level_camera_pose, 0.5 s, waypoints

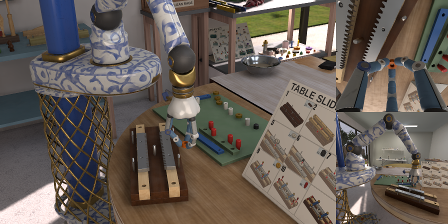R 23 587 1043, 1 100 0, 100 -1 7, 15, tips 0 -15 146, 14 7 146, -15 8 147. Base. Camera 1426, -2 42 91, 100 4 0
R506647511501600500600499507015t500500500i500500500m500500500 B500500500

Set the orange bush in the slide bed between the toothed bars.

R485643509501600500600499509001t500509495i487494494m514492492
